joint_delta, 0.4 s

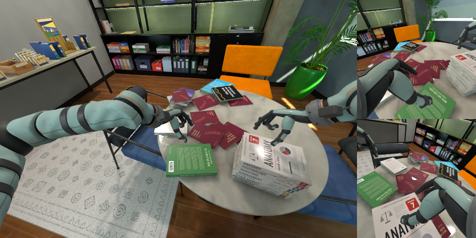R joints 60 80 -27 114 121 -79 61, 501 -219 939, -27 41 -87, 94 32 -13, 41, tips 13 3 104, 13 76 105, 5 37 63. L joints 82 64 -55 124 83 -62 102, 494 20 936, -15 -59 -80, -98 21 2, 41, tips 13 -3 104, 12 -76 105, 5 -37 62. Torso joints 137. Base. Head 8 28. Camera 218 -1 1250, 72 13 -68, 13 -99 -5

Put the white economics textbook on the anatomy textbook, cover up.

R501498499498499499500499t500500500i500501500m500500500 L499500500497501501497499t501500500i500500500m500500500 B513500555
